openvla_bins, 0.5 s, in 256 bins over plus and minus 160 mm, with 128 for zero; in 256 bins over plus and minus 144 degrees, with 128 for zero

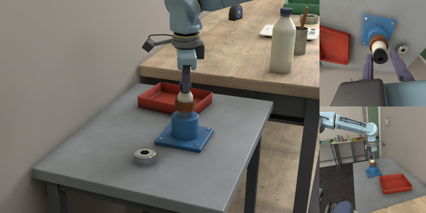R 63 -64 1137, 1 91 41, -1 41 -91, 36. Camera 555, -1 -91 -41

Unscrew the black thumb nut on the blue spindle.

129 128 127 128 133 130 86
